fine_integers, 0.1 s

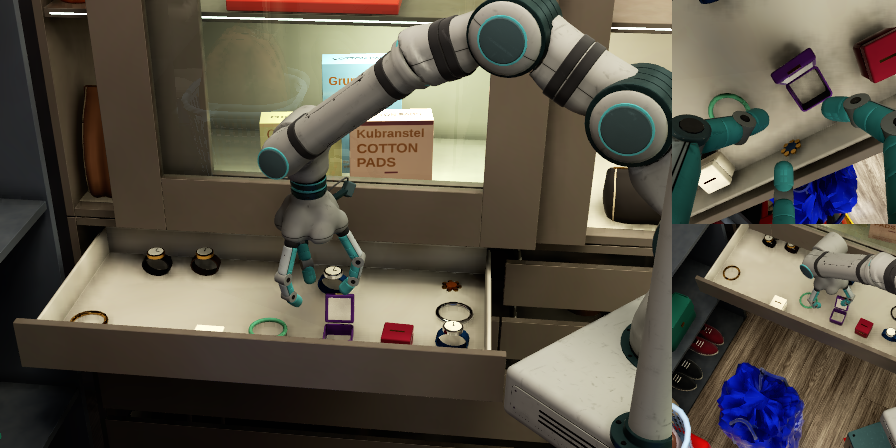R 616 191 121, 1 -4 -100, -96 27 -2, 66, tips 0 -27 179, 44 25 179, -44 25 179. Camera -565 1025 1017, 71 -53 -48, -60 -80 -1
61572,19093,12090,18846,-24868,612,6564,0,-2704,17875,4363,2540,17912,-4375,2488,17895

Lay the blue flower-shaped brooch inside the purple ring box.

61151,21674,11963,20549,-23515,1042,6533,0,-2694,17874,4346,2542,17918,-4349,2485,17888
